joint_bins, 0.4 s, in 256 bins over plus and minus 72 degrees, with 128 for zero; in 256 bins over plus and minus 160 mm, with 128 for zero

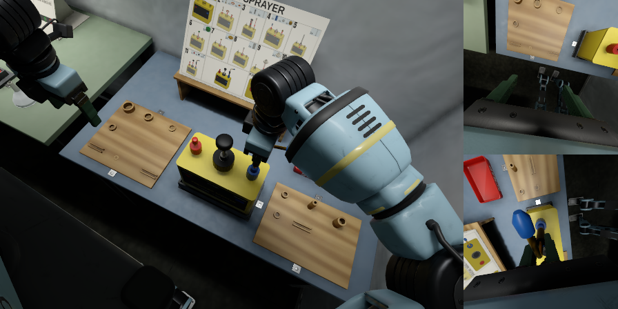R joints 133 36 -94 103 104 -92 153, 485 -156 302, 0 0 -100, -100 -7 0, 16. L joints 131 56 -78 131 -67 103 -97, 349 226 340, -1 1 -100, 7 -100 -1, 90. Torso joints 409. Base. Camera 222 -203 769, 43 19 -88, 49 -87 6

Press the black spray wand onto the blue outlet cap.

127 128 127 129 127 129 128 0 128 128 128 128 128 128 128 209 128 128 128 128
